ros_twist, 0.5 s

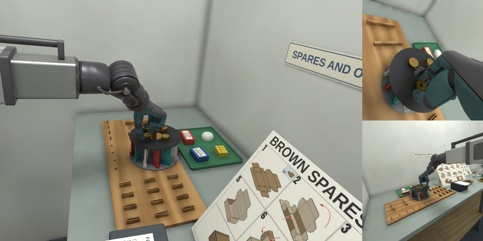R 709 0 961, -1 0 -100, 91 42 -1, 4, tips 15 30 122, 16 65 123, 7 33 79, -8 30 72, -16 31 63. Base. Camera 439 -605 1335, 49 76 -43, 86 -50 9

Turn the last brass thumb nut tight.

twist: {linear: {x: -0.001, y: 0.000, z: -0.001}, angular: {x: 0.00, y: 0.01, z: -2.02}}
gripper: {position: 0.000}
thumb: {thumb_x: 0.000, thumb_y: -0.002, thumb_z: 0.001}
index: {index_x: 0.000, index_y: 0.000, index_z: 0.000}
middle: {middle_x: 0.001, middle_y: -0.004, middle_z: -0.013}
ring: {ring_x: 0.001, ring_y: -0.002, ring_z: -0.013}
little: {little_x: -0.001, little_y: 0.000, little_z: -0.009}
cmd_vel: {linear: {x: 0.000, y: 0.000}, angular: {z: 0.000}}
